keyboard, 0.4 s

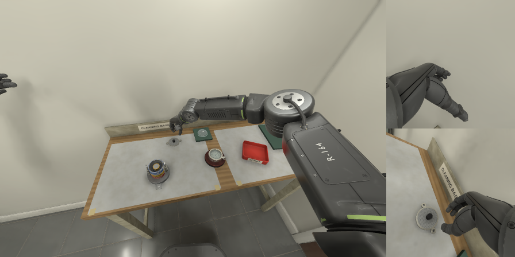R -81 466 462, 0 100 0, -73 0 68, 26, tips 13 20 104, 20 59 105, 5 59 105, -8 34 56, -18 33 50. L -514 152 347, 55 22 81, 83 -3 -56, 81, tips 13 10 103, 18 -89 104, 3 -90 105, -11 -90 102, -24 -88 86. Base. Camera 518, 0 69 72, 100 0 0

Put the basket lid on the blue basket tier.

R> a6 f4 s8 thumb 0 -1 0
